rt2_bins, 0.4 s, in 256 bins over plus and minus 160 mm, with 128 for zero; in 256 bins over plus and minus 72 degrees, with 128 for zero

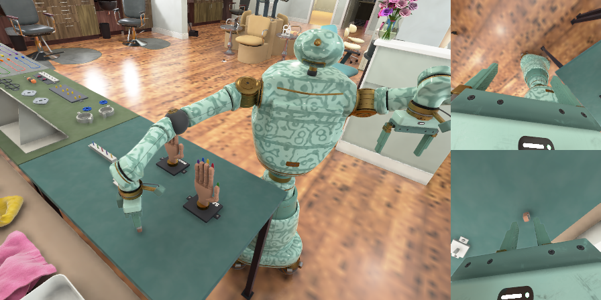R 517 -571 61, 0 1 -100, 95 31 0, 32. L 391 223 343, 0 1 -100, 0 -100 -1, 110. Base. Camera 1047 -301 749, -81 0 -58, -6 100 7

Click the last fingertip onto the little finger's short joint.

0 129 128 125 128 129 129 180 128 128 128 128 128 128 0 128 128 128
